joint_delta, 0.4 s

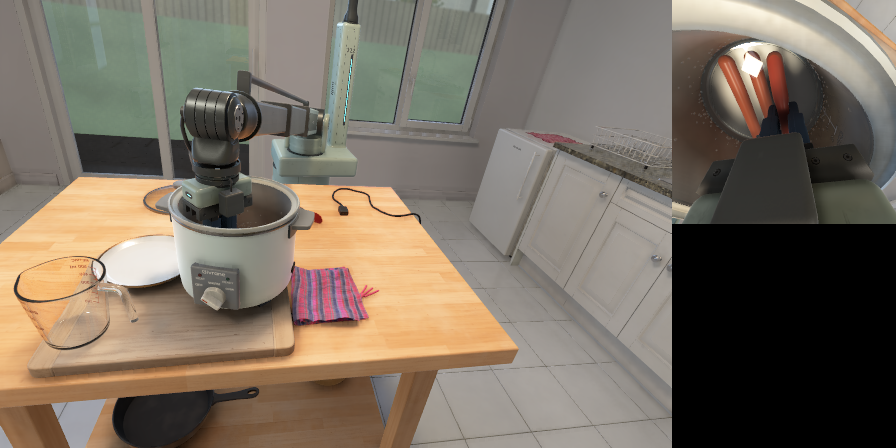R joints 20 102 274 271 0 -102 -53, 1011 -348 1003, 0 0 -100, 54 -84 0, 16. Camera 1543 -333 1343, -83 29 -48, 27 96 11

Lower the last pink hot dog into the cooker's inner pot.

R500488498498500512500499
